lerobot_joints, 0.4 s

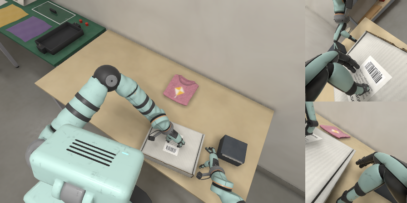R joints 50 82 -68 122 24 -32 101, 487 -227 854, 17 37 -91, 96 14 24, 81, tips 13 -10 103, 18 88 105, 3 89 105. L joints 125 27 -128 101 -26 2 140, 450 -65 886, 4 -1 -100, -20 98 -1, 40, tips 13 -13 105, 18 -66 105, 3 -65 105. Torso joints 219. Base. Camera 104 -119 1745, 48 27 -84, 56 -82 5
{"right_j1.pos": 50.5, "right_j2.pos": 82.3, "right_j3.pos": -68.0, "right_j4.pos": 122.3, "right_j5.pos": 24.5, "right_j6.pos": -31.6, "right_j7.pos": 100.7, "right_grip.pos": 100, "right_thumb_x.pos": 13.0, "right_thumb_y.pos": -10.3, "right_thumb_z.pos": 103.3, "right_index_x.pos": 17.7, "right_index_y.pos": 87.6, "right_index_z.pos": 104.7, "right_middle_x.pos": 3.1, "right_middle_y.pos": 89.1, "right_middle_z.pos": 105.3, "left_j1.pos": 125.0, "left_j2.pos": 27.0, "left_j3.pos": -127.7, "left_j4.pos": 101.5, "left_j5.pos": -26.5, "left_j6.pos": 1.6, "left_j7.pos": 140.3, "left_grip.pos": 50, "left_thumb_x.pos": 13.1, "left_thumb_y.pos": -12.6, "left_thumb_z.pos": 104.6, "left_index_x.pos": 17.9, "left_index_y.pos": -65.5, "left_index_z.pos": 105.3, "left_middle_x.pos": 3.1, "left_middle_y.pos": -65.4, "left_middle_z.pos": 105.2, "t1.pos": 218.7, "forward.pos": 0.0, "left.pos": 0.0, "turn_left.pos": 0.0}

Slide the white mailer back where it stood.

{"right_j1.pos": 51.4, "right_j2.pos": 80.7, "right_j3.pos": -69.7, "right_j4.pos": 120.8, "right_j5.pos": 26.4, "right_j6.pos": -31.2, "right_j7.pos": 99.0, "right_grip.pos": 100, "right_thumb_x.pos": 12.8, "right_thumb_y.pos": -10.7, "right_thumb_z.pos": 103.2, "right_index_x.pos": 17.7, "right_index_y.pos": 89.4, "right_index_z.pos": 104.6, "right_middle_x.pos": 3.2, "right_middle_y.pos": 89.3, "right_middle_z.pos": 105.2, "left_j1.pos": 127.5, "left_j2.pos": 25.0, "left_j3.pos": -129.2, "left_j4.pos": 105.7, "left_j5.pos": -23.2, "left_j6.pos": -3.5, "left_j7.pos": 142.5, "left_grip.pos": 50, "left_thumb_x.pos": 13.4, "left_thumb_y.pos": -12.8, "left_thumb_z.pos": 104.6, "left_index_x.pos": 17.9, "left_index_y.pos": -65.4, "left_index_z.pos": 105.3, "left_middle_x.pos": 3.1, "left_middle_y.pos": -65.5, "left_middle_z.pos": 105.2, "t1.pos": 218.8, "forward.pos": 0.0, "left.pos": 0.0, "turn_left.pos": 0.0}
